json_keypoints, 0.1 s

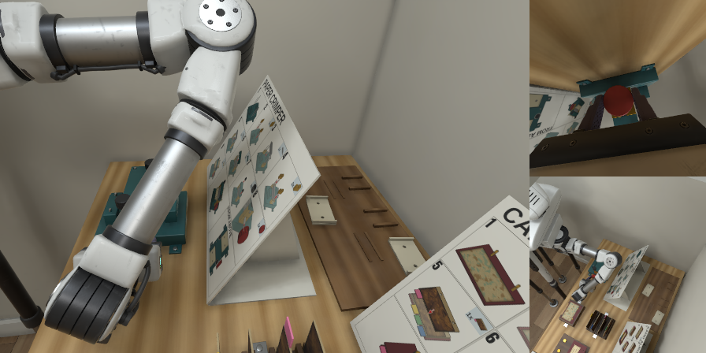R 429 -78 52, 19 83 -53, -97 23 1, 48. Base. Camera 459 -506 480, 37 74 -57, 91 -40 7
{"arm": {"points": [406.1, -177.4, 115.1, 462.0, -85.8, 51.4, 395.6, -70.1, 52.2]}, "base": [0.0, 0.0, 0.000]}

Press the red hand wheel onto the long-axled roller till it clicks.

{"arm": {"points": [406.1, -177.4, 114.5, 456.7, -84.6, 50.8, 400.8, -71.4, 51.6]}, "base": [0.0, -0.1, 0.000]}
